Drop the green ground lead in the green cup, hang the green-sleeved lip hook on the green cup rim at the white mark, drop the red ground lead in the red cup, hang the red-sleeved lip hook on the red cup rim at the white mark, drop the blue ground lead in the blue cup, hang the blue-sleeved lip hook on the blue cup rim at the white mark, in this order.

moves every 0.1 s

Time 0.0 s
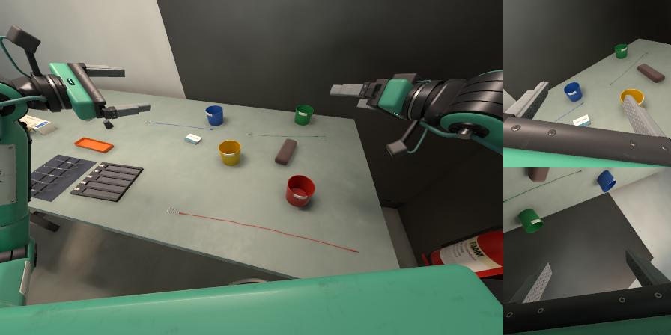C548 R564548350454534582415457470110e664558260 L432545357561528574561544434110e365603270

R500499499 L500499499
R500497499 L500497499
R500492499e500494502 L500492499e500494500
R500486499e500487501 L500486498e500487500
R500480498e500482502 L500480498e500481500
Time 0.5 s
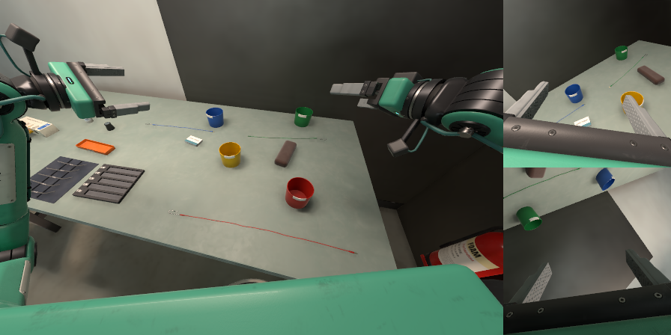C548 R564547350454534582415457470110e664559260 L432544357561528574561543434110e364604271

R500475498e499482504 L500476498e500478503
R500475499e499482505 L499474499e500477503
R500478499e499482503 L499478499e501480501
R500478499e500480502 L500478499e501479501
R500477498e500479502 L500478499e501479501
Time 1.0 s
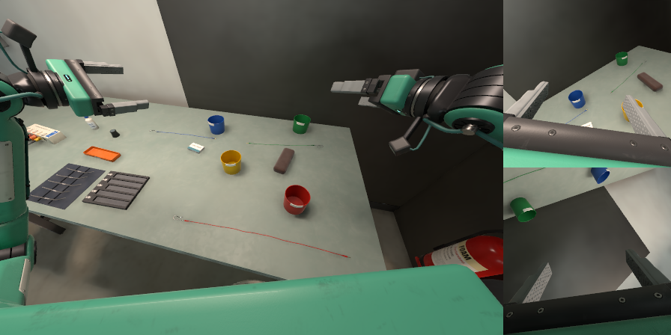C548 R564546350454534582415457470110e664560261 L432543357561528574561543434110e364603271

R500478498e500479502 L500478498e500479501
R499480499e500481502 L500480498e500481500
R500480499e499482502 L500480499e501481501
R500480499e500481501 L500479499e501480500
R500479499e500479501 L500478499e501479500
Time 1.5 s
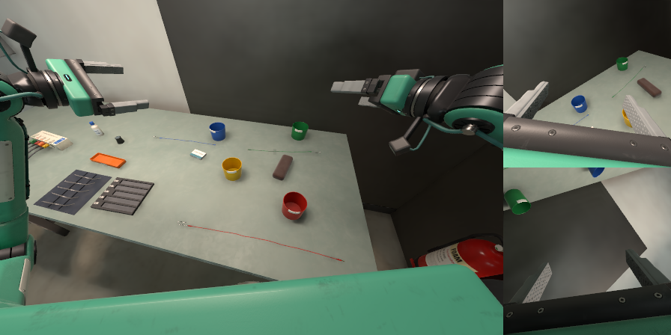C548 R564546350454534582415457470110e664560261 L432543357561528574561543434110e364603271

R500478498e500479501 L500478498e501479500
R500476498e500479502 L500477499e500478501
R500478499e500480502 L500478499e500479500
R500483499e500479499 L499483499e501483497
R500490499e500484498 L500490498e501490497
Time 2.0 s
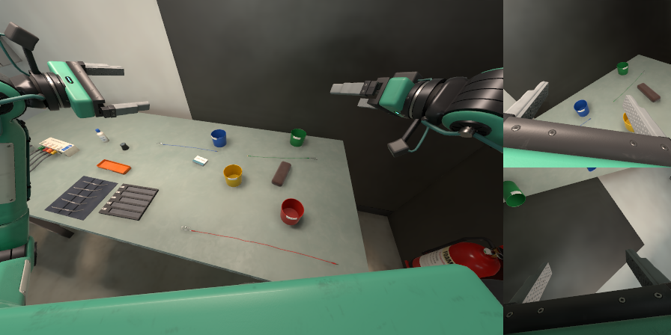C548 R564547350454534582415457470110e664559260 L432544357561528574561543434110e364602271

L500496498
hold
hold
hold
hold
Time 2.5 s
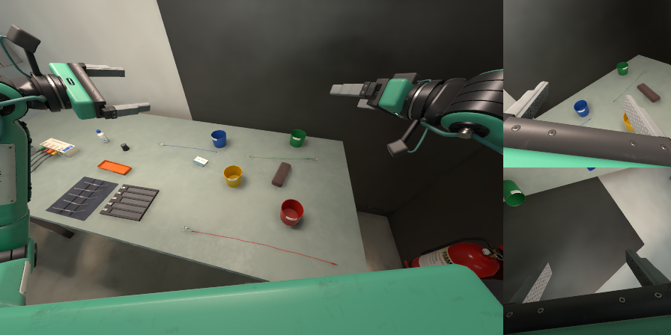C548 R564547350454534582415457470110e664558260 L432545357561528574561543434110e364603270

B500500499
B500500493
B500500484
B500500475
B500500466
